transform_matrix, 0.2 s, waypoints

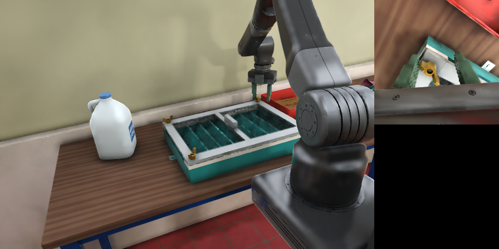R 623 -205 92, 0 0 -100, -80 -61 0, 52. Base. Camera -301 420 533, 86 -25 -45, -33 -94 -9
matrix: 0.605 -0.796 0.001 0.623 -0.796 -0.605 -0.003 -0.205 0.003 0.001 -1.000 0.092; gripper: 0.052
base: 0.000 0.000 0.000

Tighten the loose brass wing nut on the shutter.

matrix: 0.606 -0.796 0.003 0.622 -0.796 -0.606 -0.005 -0.187 0.005 0.001 -1.000 0.091
